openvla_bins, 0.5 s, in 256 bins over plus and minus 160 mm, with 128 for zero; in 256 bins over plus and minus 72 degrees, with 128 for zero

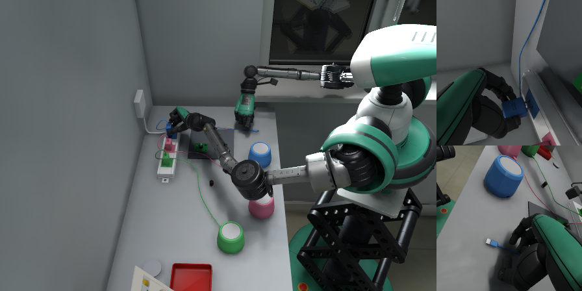R 132 -82 1621, 11 72 68, -29 68 -67, 10, tips 18 29 106, 18 65 108, 6 43 74, -10 40 66, -22 39 59. L -186 -70 1549, -77 40 49, -4 74 -67, 25, tips 14 -24 124, 23 -64 125, 5 -64 125, -10 -43 56, -22 -42 51. Base. Camera 1962, -1 -71 -71

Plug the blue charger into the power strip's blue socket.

128 128 128 128 128 128 26 128 128 128 128 128 128 128 128 128 128 128 128 128 128 128 130 129 129 128 125 130 27 128 128 128 128 128 128 128 128 128 128 128 128 128 128 128 128 128 128
